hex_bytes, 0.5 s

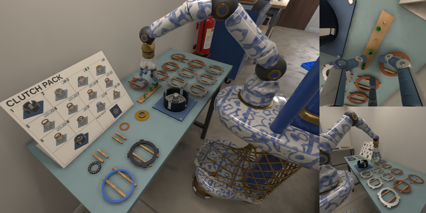R -57 536 764, 0 100 0, -77 0 64, 54, tips 0 -25 147, 21 13 147, -48 28 147. Base. Camera 604, 0 69 72, 100 0 0

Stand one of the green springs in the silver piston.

7F57AF8928008008009E6800800800800800800800800800800800800
